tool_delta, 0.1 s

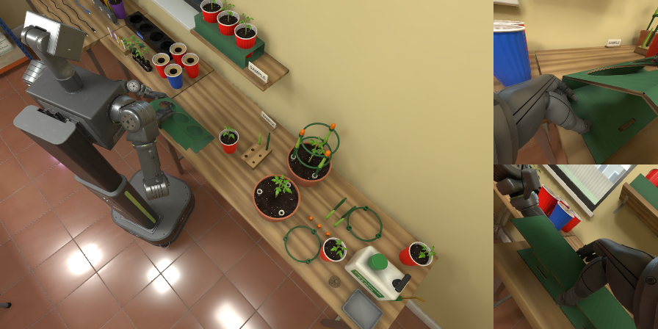R -385 1237 854, 13 95 29, 39 -32 86, 81, tips 13 -8 103, 18 89 104, 3 89 105, -11 90 103, -24 88 86. L -406 1317 988, 43 71 -56, -80 1 -60, 27, tips 14 -11 104, 12 -62 105, 5 -37 63, -8 -34 56, -18 -33 50. Base. Camera 2091, 2 90 44, 100 -3 0

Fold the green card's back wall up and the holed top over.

R500500502501500499488t498501500i501491503m500498501r500500500l500500500 L493504509499499500512t483509496i498497501m500500500r500500500l500500500 B500500500
